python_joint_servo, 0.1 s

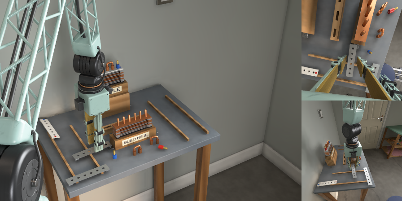R joints 37 51 119 10 10 -141, 562 -386 848, 2 2 -100, -100 -8 -2, 44. Torso joints 245. Base. Camera -597 18 1795, 74 -41 -53, -49 -87 -1
arm.servo_j([0.643, 0.898, 2.080, 0.172, 0.166, -2.460])
arm.gripper.move(0.044)
torso.move(0.245)
base.move(0.000, 0.000, 0.000)

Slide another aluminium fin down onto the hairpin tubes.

arm.servo_j([0.643, 0.913, 2.078, 0.186, 0.152, -2.474])
